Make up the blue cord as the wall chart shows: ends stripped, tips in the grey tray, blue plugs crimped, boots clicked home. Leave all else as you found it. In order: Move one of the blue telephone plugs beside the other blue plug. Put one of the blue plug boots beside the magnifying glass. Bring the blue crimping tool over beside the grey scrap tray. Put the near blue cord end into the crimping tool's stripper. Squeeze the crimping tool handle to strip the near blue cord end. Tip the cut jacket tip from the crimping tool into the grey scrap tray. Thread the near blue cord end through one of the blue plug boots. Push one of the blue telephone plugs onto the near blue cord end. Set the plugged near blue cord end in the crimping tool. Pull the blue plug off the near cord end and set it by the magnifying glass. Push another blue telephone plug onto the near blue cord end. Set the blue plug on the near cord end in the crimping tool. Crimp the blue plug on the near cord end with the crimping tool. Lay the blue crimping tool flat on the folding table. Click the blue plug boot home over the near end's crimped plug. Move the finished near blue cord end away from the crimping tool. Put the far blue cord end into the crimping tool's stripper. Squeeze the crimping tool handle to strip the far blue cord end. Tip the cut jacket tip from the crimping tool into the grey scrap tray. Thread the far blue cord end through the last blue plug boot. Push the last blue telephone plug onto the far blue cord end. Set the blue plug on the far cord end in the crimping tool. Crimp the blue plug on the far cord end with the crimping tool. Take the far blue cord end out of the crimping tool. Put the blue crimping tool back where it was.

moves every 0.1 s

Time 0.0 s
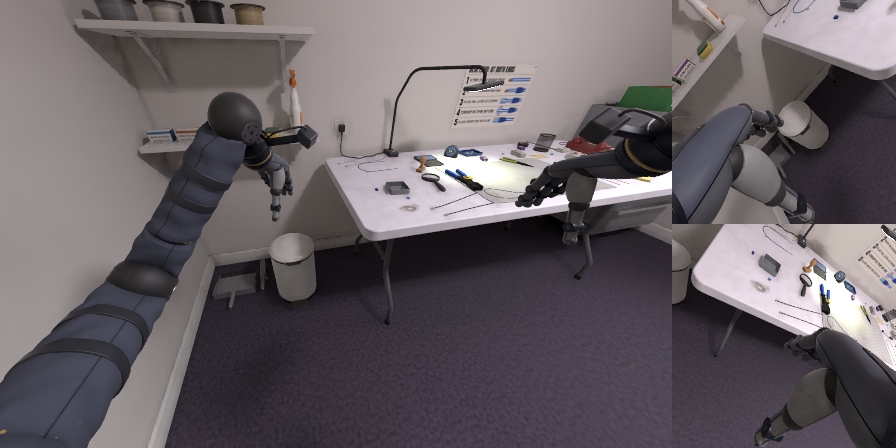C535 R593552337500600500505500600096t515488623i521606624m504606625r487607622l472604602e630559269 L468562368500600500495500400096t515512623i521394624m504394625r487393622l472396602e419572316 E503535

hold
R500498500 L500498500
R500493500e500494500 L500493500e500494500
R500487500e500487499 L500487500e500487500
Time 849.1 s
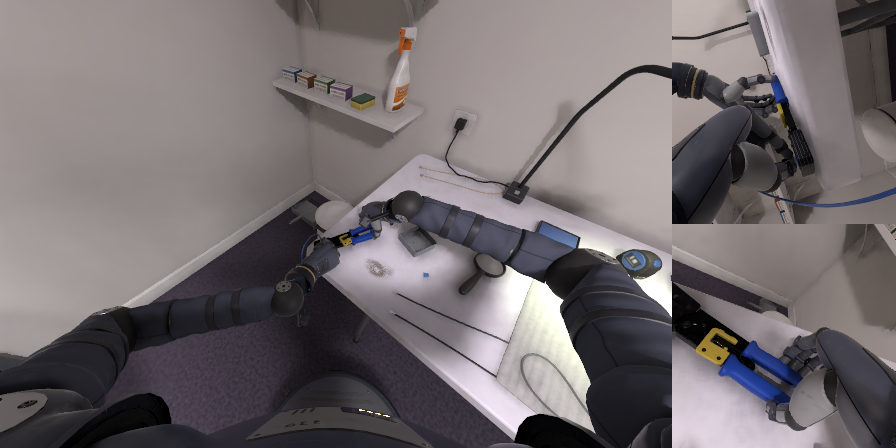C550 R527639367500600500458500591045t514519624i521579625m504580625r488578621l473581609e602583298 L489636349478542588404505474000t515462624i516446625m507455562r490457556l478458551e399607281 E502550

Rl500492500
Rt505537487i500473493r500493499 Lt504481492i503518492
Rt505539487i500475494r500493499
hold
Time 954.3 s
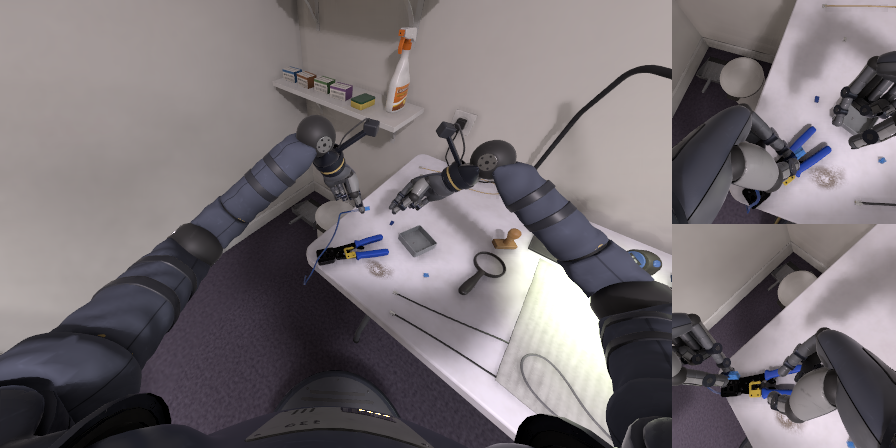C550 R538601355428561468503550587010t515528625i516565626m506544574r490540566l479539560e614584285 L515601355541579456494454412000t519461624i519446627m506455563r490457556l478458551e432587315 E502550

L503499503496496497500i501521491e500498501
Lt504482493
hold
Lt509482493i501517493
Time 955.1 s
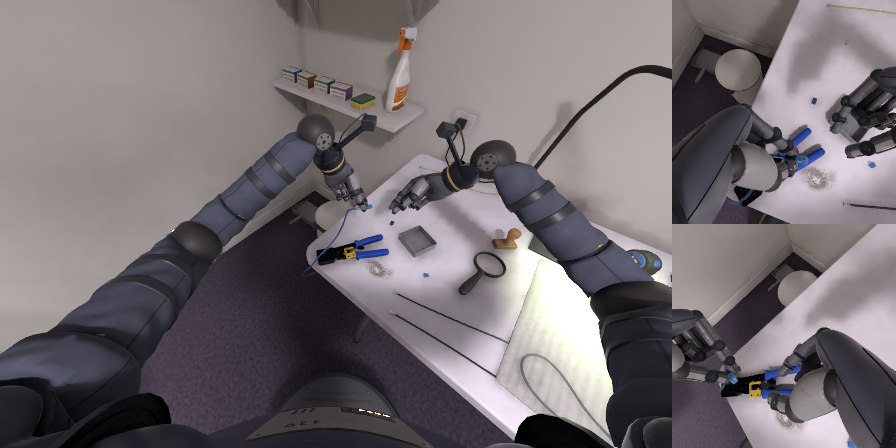C550 R538601355428561468503550587010t515528625i516565626m506544574r490540566l479539560e615584285 L516600356545577454496451413000t516461624i522447626m506455563r490457556l478458551e433586315 E502550

hold
Lt507482493i502518493
hold
hold
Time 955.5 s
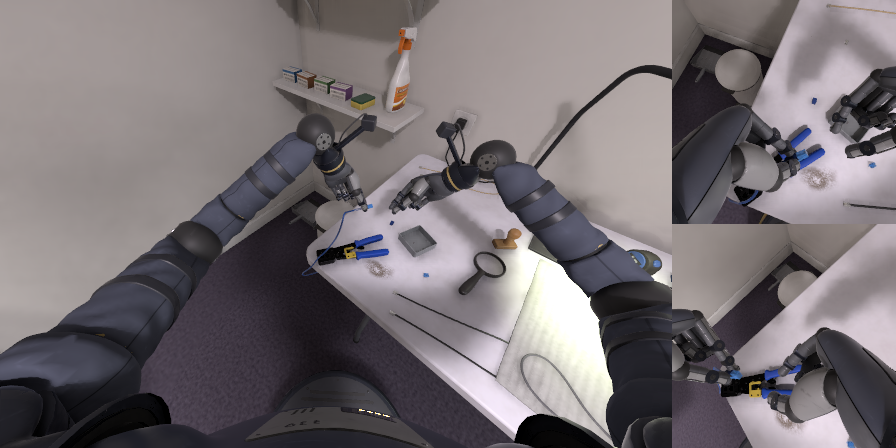C550 R538601355428561468503550587010t515528625i516565626m506544574r490540566l479539560e615584285 L516600356545577454496451413000t519462624i523447626m506455563r490457556l478458551e433586315 E502550

Lt503482493i497521490
hold
hold
Lt506482493i501518492
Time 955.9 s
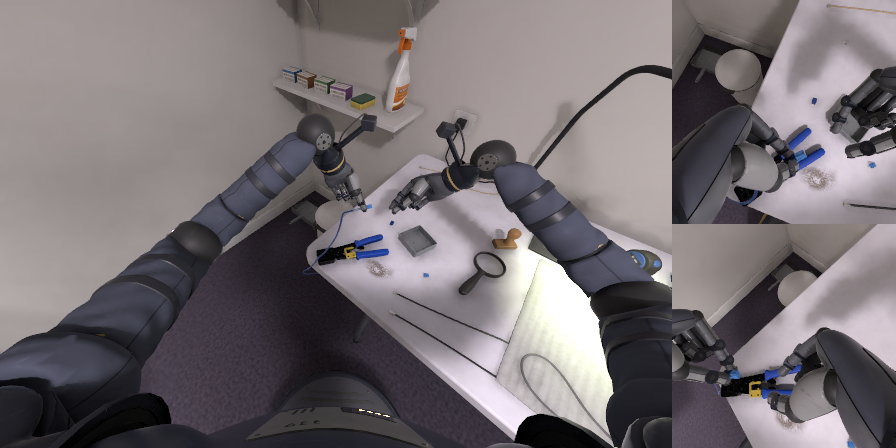C550 R538601355428561468503550587010t515528625i516565626m506544574r490540566l479539560e615584285 L516600356545577454496451413000t518463624i517447626m506455563r490457556l478458551e433586315 E502550

hold
hold
hold
Lt503482493i500520491
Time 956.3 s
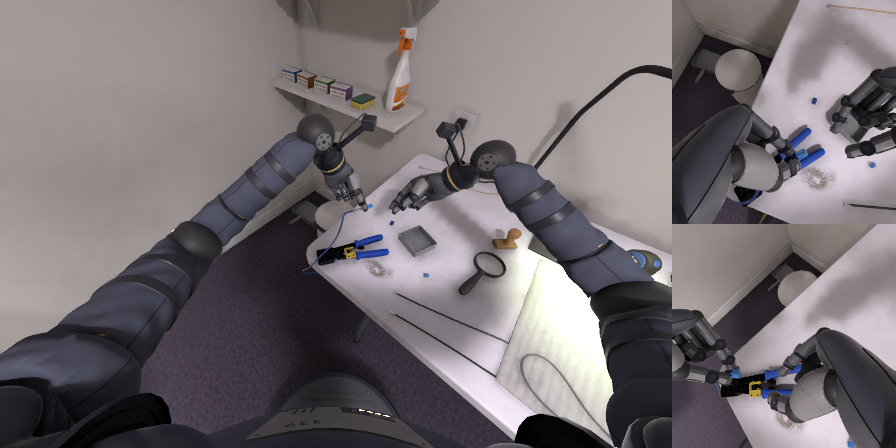C550 R538601355428561468503550587010t515528625i516565626m506544574r490540566l479539560e615584285 L516600356545577454496451413000t520463624i521447626m506455563r490457556l478458551e433586315 E502550

hold
Li501519492
Lt502482493i503516494
hold
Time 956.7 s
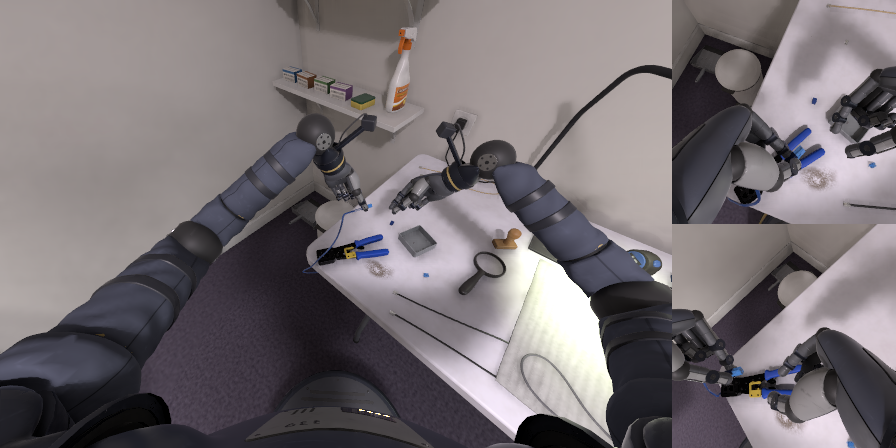C550 R538601355428561468503550587010t515528625i516565626m506544574r490540566l479539560e615584285 L516600356545577454496451413000t521462624i517447626m506455563r490457556l478458551e433586315 E502550

Lt500482494i503518493
Lt499484494i502518493
Lt499486495i503516494
Lt499487496i503515495
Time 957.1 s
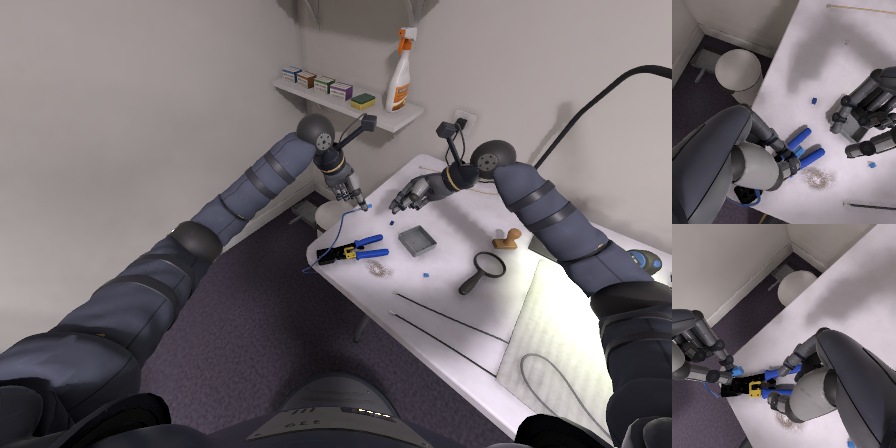C550 R538601355428561468503550587010t515528625i516565626m506544574r490540566l479539560e615584285 L516600356545577454496451413000t520462624i516446626m506455563r490457556l478458551e433586315 E502550

Lt499488496i502514495
Lt499489496
Li502512496
Li502509497
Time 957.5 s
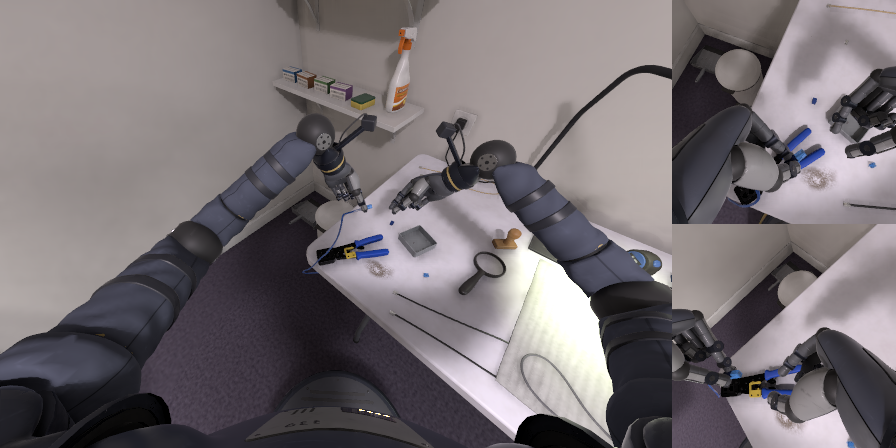C550 R538601355428561468503550587010t515528625i516565626m506544574r490540566l479539560e615584285 L516600356545577454496451413000t518465625i517449625m506455563r490457556l478458551e433586315 E502550

Li501508497
hold
hold
Lt500487495
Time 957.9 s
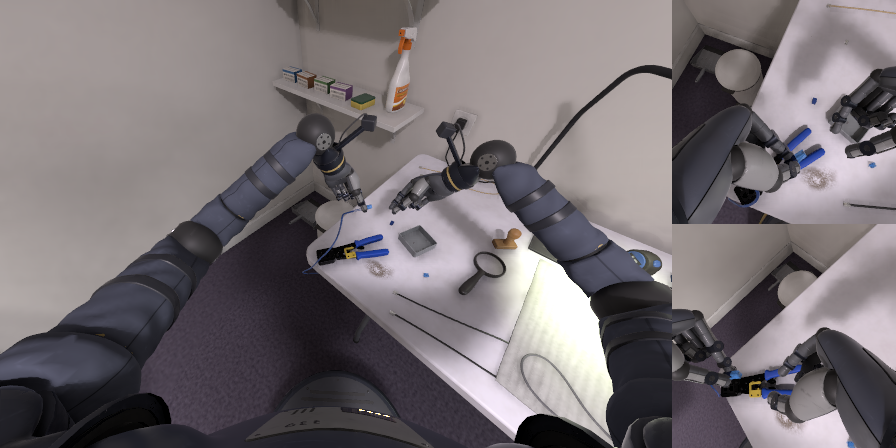C550 R538601355428561468503550587010t515528625i516565626m506544574r490540566l479539560e615584285 L516600356545577454496451413000t518465625i517449625m506455563r490457556l478458551e433586315 E502550

hold
hold
hold
hold
